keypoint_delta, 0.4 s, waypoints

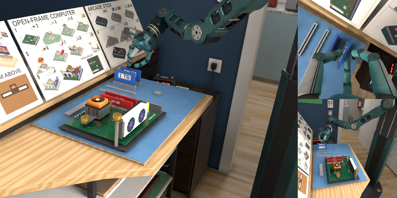R -40 455 1378, -44 88 16, 44 5 90, 27, tips 0 -22 152, 18 11 152, -19 11 153. Base. Camera 563, 3 41 91, 100 -7 0

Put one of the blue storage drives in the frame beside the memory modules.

R501532501500499505496499497t500500500i500500500m500500500
